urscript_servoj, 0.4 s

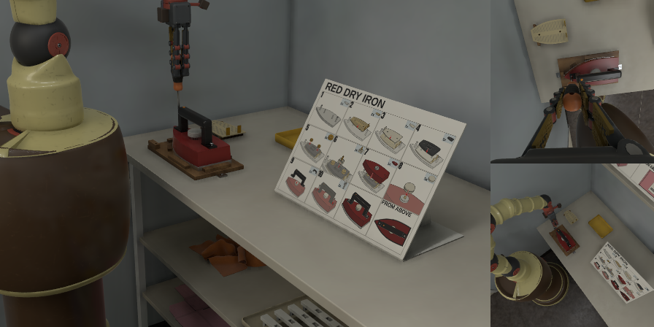R joints -11 -5 32 108 0 44 -154, 465 83 240, 0 0 -100, -25 -97 0, 30. Torso joints 252. Base. Camera -667 -1412 701, 63 68 -37, 74 -68 1
servoj([-0.1889, -0.0833, 0.5591, 1.8926, -0.0055, 0.7709, -2.6940])
rq_move(196)
set_torso([0.252])
set_base([0.000, 0.000, 0.0000])

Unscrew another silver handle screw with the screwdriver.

servoj([-0.1855, -0.0850, 0.5632, 1.8969, 0.0004, 0.7586, -2.9010])
rq_move(213)
